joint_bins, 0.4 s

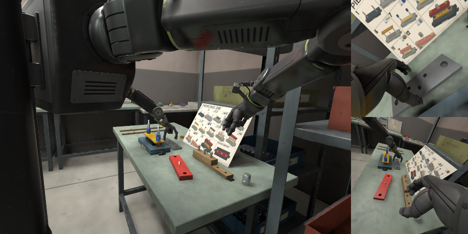R joints 103 82 -119 116 113 -39 -10, 423 -258 230, -21 31 -93, 82 57 0, 40, tips 12 13 105, 20 65 106, 5 66 106, -8 34 55, -17 33 50. L joints 75 27 -119 50 103 -17 1, 663 215 42, 0 0 -100, -93 37 0, 68, tips 12 1 105, 20 -80 106, 5 -79 105, -9 -34 55, -18 -33 50. Torso joints 830. Base. Camera -130 -477 372, 76 63 -18, 64 -77 4

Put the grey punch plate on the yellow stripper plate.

128 128 128 128 128 128 128 127 128 128 128 128 128 128 128 128 128 128 128 128 128 128 128 114 122 139 112 134 129 112 214 128 128 128 128 128 128 128 128 128 128 128 128 128 128 128 128 128 128 128
